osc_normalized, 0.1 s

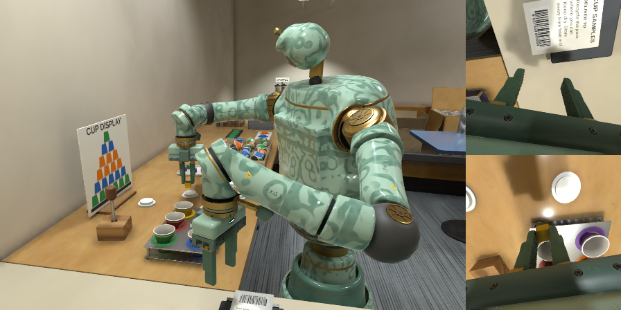R 449 -180 128, 0 0 -100, -93 36 0, 19. L 472 336 133, 1 0 -100, 75 66 0, 57. Base. Camera 609 872 518, -28 -92 -28, -96 29 -1

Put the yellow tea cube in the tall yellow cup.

[0.041, 0.100, -0.011, -0.003, -0.001, -0.049, 0.72, 0.000, 0.000, 0.000, 0.000, 0.000, 0.000, -0.04, 0.000, 0.000, 0.000]
